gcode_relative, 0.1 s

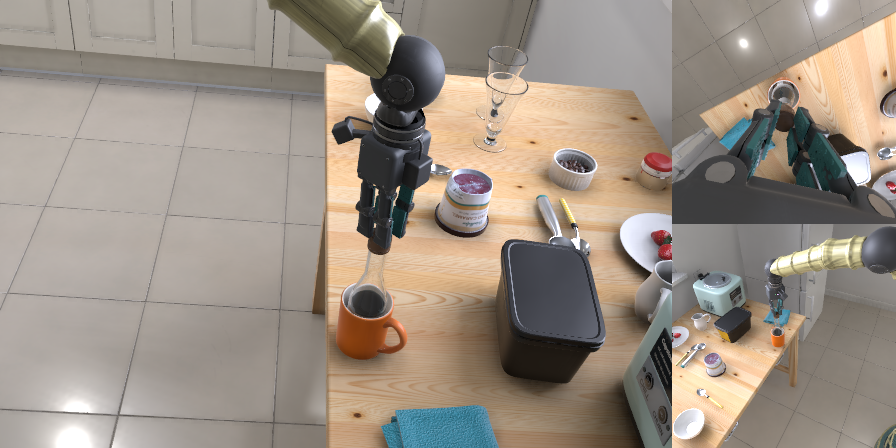R 723 -749 246, 1 -1 -100, 100 4 1, 21. Camera 73 -1197 906, 59 48 -65, 69 -71 10

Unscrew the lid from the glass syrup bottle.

G91 G1 X-0.1 Y0.1 Z1.0 A0.1 B0.0 C12.0 S20.9
